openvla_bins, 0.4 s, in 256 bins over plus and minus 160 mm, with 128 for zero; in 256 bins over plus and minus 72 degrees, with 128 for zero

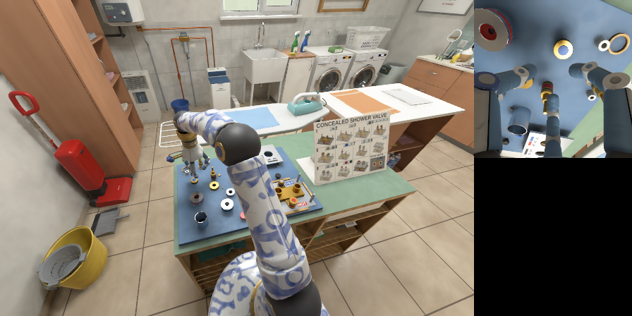R -179 55 792, 2 73 68, -5 -68 73, 46, tips 0 -31 146, 27 16 146, -27 16 146. Base. Camera 686, 0 -73 -68

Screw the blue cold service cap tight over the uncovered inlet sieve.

111 148 154 128 121 122 84 128 128 128 128 128 128 128 128 128 128 128 128
